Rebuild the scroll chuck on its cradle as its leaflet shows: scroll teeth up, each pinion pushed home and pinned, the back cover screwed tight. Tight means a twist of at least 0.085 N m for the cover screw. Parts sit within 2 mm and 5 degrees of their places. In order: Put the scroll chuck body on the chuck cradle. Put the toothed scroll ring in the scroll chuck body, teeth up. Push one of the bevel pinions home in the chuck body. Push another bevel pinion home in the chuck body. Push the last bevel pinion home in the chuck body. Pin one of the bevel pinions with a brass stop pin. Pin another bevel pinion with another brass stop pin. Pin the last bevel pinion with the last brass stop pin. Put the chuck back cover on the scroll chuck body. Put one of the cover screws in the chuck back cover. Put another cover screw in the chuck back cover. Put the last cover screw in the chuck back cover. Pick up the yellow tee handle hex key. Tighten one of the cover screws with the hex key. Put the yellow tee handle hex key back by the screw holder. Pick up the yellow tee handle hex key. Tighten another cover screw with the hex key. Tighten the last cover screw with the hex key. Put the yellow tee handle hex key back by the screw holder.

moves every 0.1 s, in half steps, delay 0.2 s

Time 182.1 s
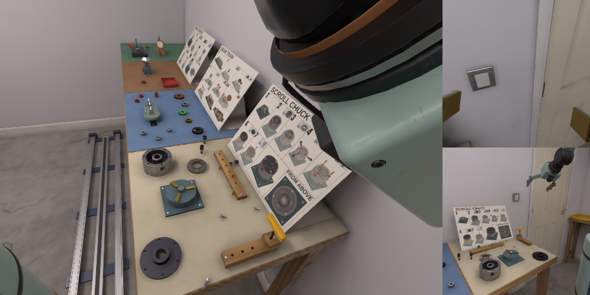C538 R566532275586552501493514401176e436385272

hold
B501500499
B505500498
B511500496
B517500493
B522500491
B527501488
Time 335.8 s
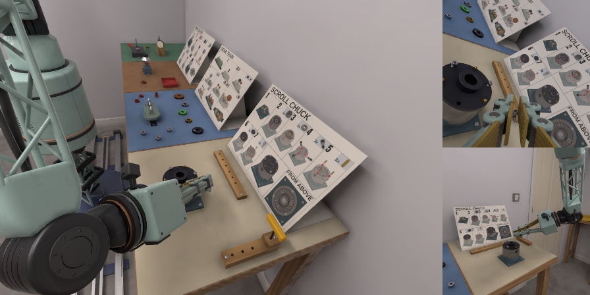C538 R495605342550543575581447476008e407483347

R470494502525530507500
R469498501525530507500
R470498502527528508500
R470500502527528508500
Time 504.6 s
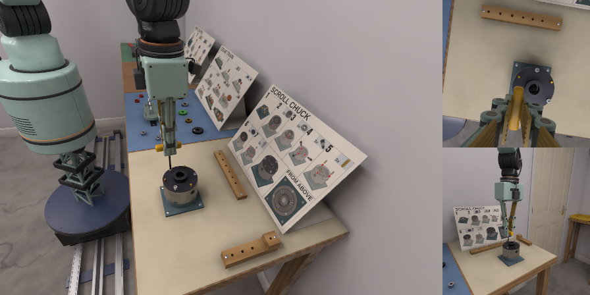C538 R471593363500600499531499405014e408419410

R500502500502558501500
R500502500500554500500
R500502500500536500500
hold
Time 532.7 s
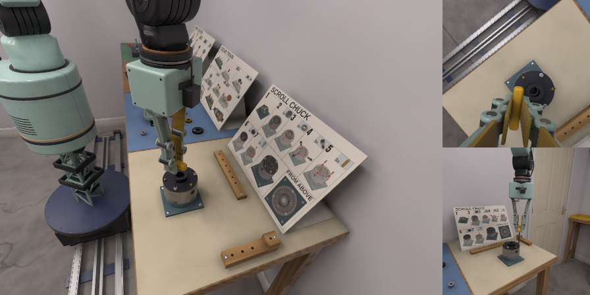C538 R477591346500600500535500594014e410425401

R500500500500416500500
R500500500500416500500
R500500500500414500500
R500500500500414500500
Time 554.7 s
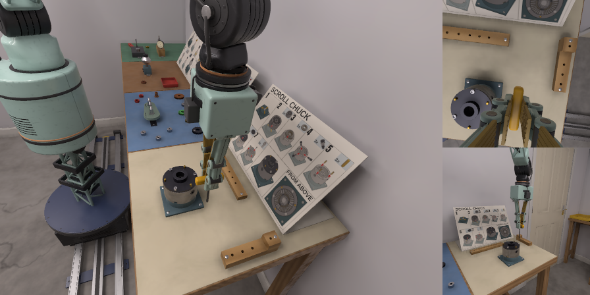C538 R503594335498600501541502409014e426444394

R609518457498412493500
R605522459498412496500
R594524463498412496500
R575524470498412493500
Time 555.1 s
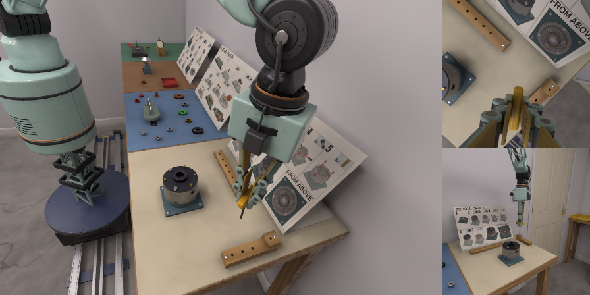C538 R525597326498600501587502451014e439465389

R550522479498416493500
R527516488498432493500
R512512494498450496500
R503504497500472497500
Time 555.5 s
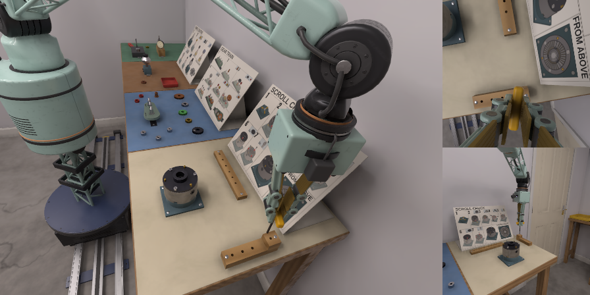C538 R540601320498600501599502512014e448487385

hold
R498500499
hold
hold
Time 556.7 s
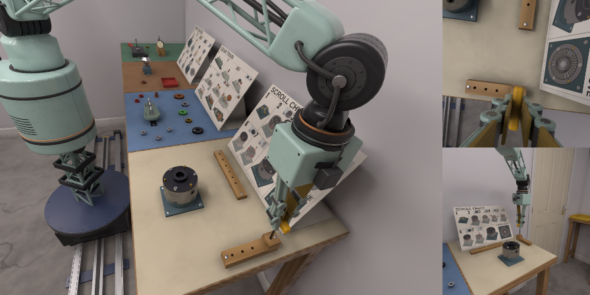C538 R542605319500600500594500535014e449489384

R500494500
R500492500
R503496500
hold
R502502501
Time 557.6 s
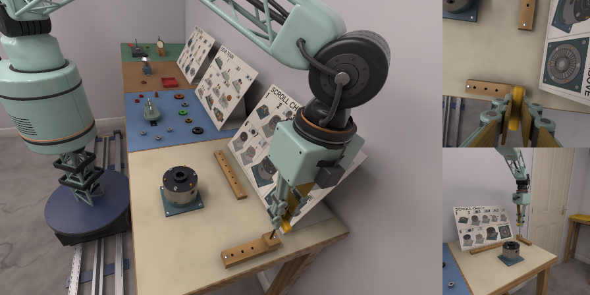C538 R542604320500600500594500534014e449488385

R500504500
hold
hold
R500500500
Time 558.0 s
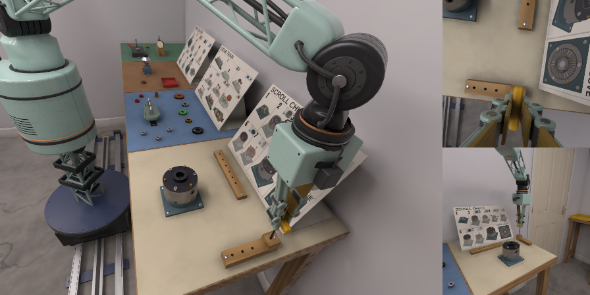C538 R542605320500600500594500534014e449488385

R500496500
R500494500
R500492500
R498496499
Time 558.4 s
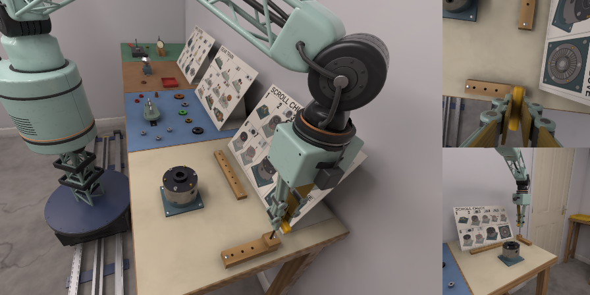C538 R542605319500600500594500534014e449489385

R496498499
R496502499
R498502499
R500506500
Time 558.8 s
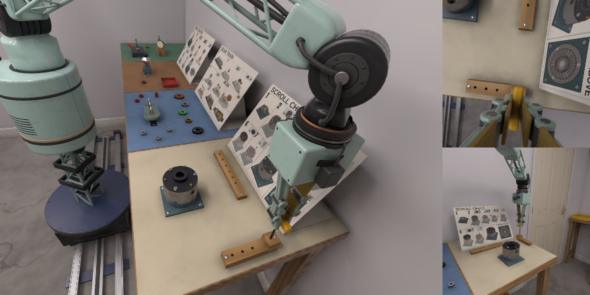C538 R542604319500600500594500534014e448488385

R500510500
R500508500
hold
hold
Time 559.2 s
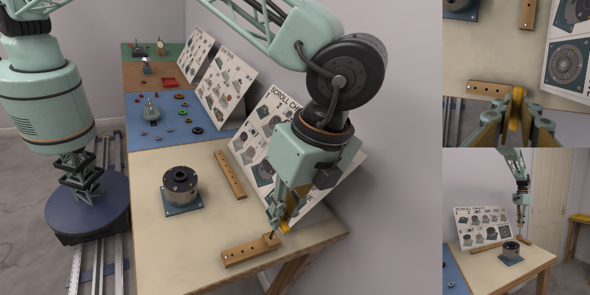C538 R541605319500600500594500534014e448488384

R500500500
R500496500
R500494500
R500492500
R502496501
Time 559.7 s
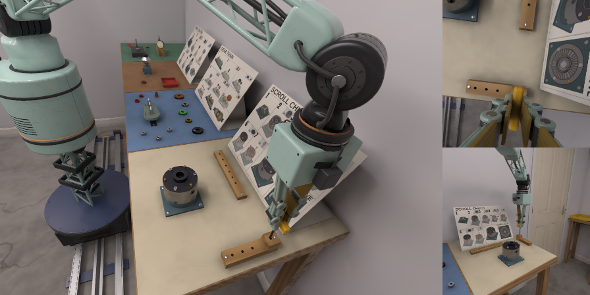C538 R541605319500600500594500534014e448488384

hold
R502502501
R502502501
R500506500
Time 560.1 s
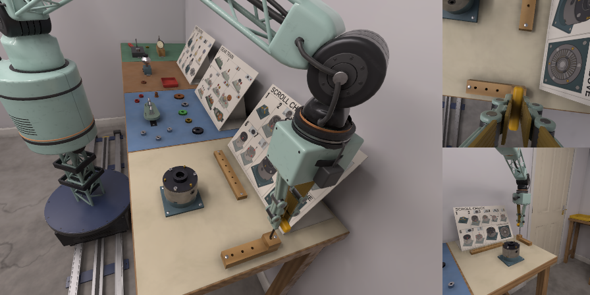C538 R542604320500600500594500534014e448488385

R500510500
hold
hold
R500500500
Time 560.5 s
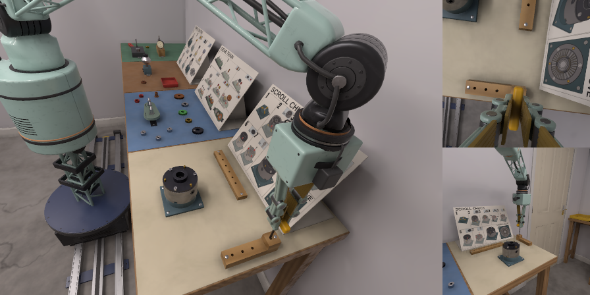C538 R542605320500600500594500534014e449488385

R500496500
R500492500
R500492500
R501496498
R501500496
R501502496
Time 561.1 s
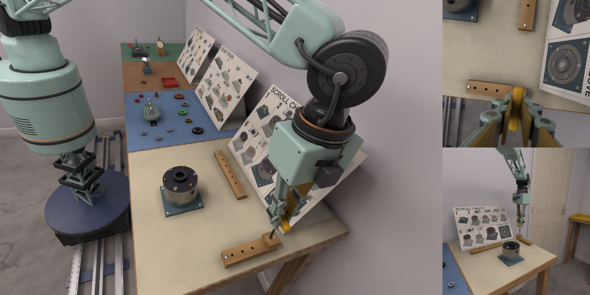C538 R542604320500600500594500534014e448488385

hold
R500508500
R499510502
hold
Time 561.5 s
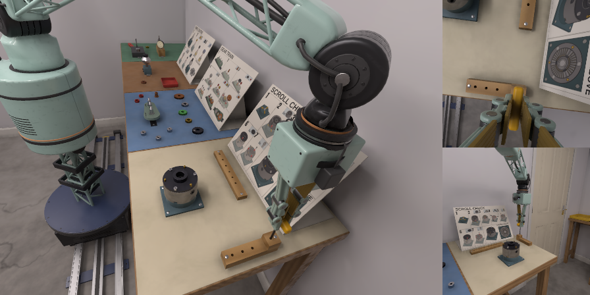C538 R542604319500600500594500534014e448489384

R500502500
hold
hold
R500506500
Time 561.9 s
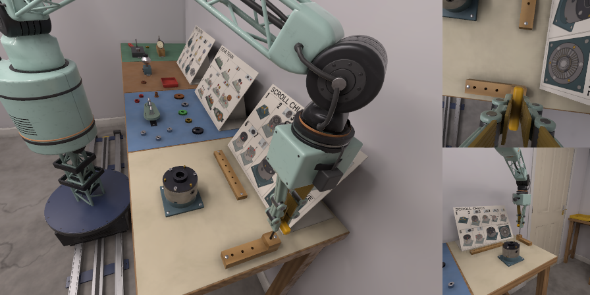C538 R542606319500600500594500534014e449489384

R500510500
R500520500
R500524500
R500530500
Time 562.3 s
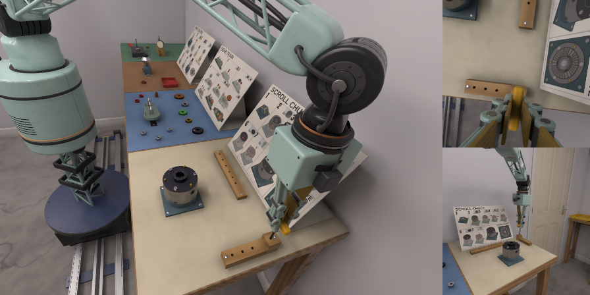C538 R542607319500600500594500534014e449490384

R500528500498500499500
R500520500
R500512500
hold
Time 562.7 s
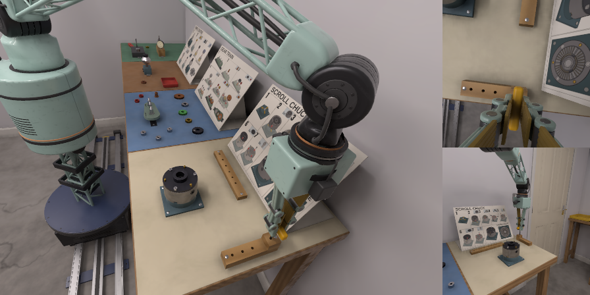C538 R542612319500600500594500534014e450492384

hold
hold
R500500500500500500515
hold
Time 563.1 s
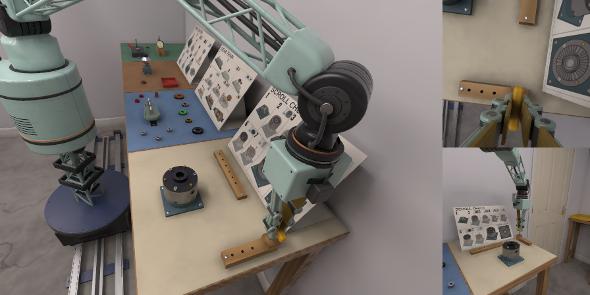C538 R542614319501600500594500534014e450492384

hold
hold
hold
hold
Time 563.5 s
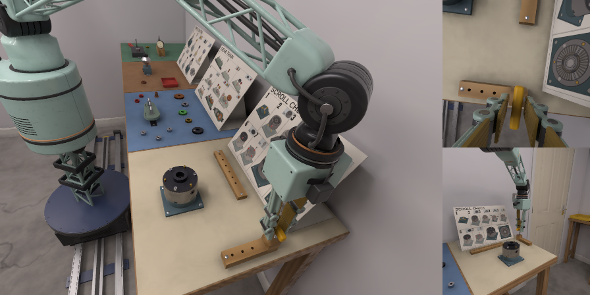C538 R542614319500600500594500534030e450493384

hold
hold
hold
R500492500
R500480500
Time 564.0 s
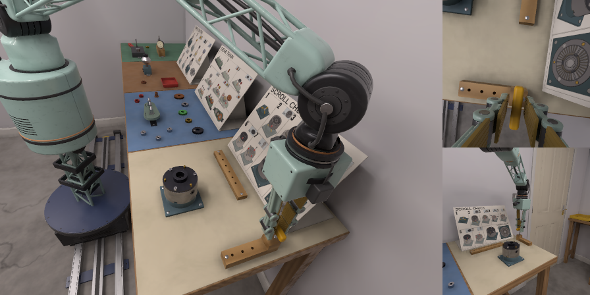C538 R542614319500600500594500535030e450492384

R500462500
R497448500500500500508
R489438507
R479434514500500503529
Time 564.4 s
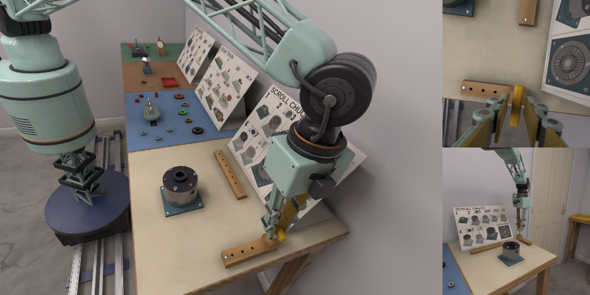C538 R542610319501600500594499535030e449490384

R466438524
R455448531502500501530
R451456532
R455462531502500501511
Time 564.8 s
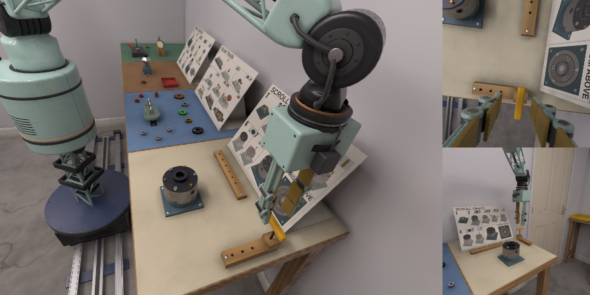C538 R538597322500600499594500535059e445478387

R466476524
R475484518
R488492508
hold
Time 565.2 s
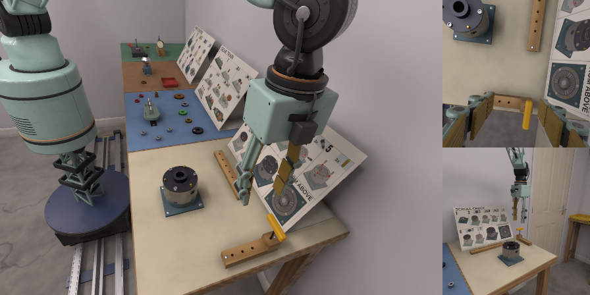C538 R529590328501600499594499535080e438461392

hold
hold
hold
hold
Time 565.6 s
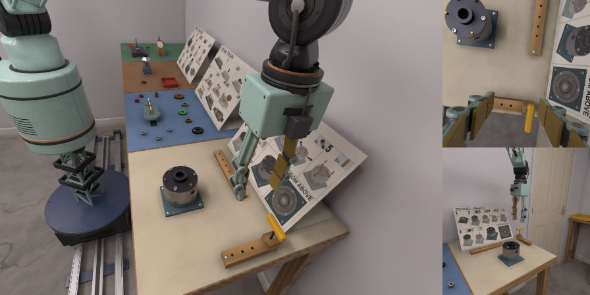C538 R527589329500600500594500535080e438460392

hold
hold
hold
hold
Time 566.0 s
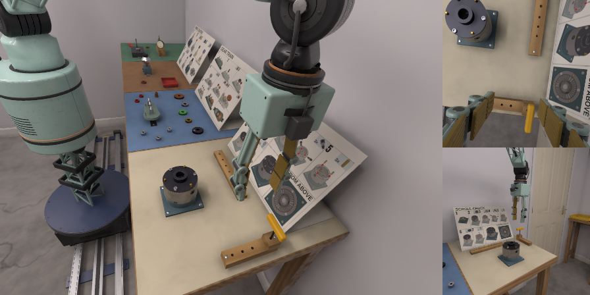C538 R528589329500600500594500535080e438460392

hold
hold
hold
hold
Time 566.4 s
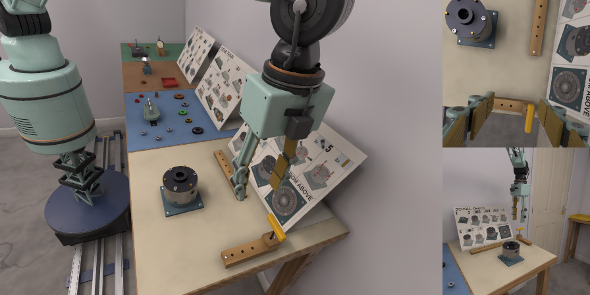C538 R527589329500600500594500535080e438460392

done
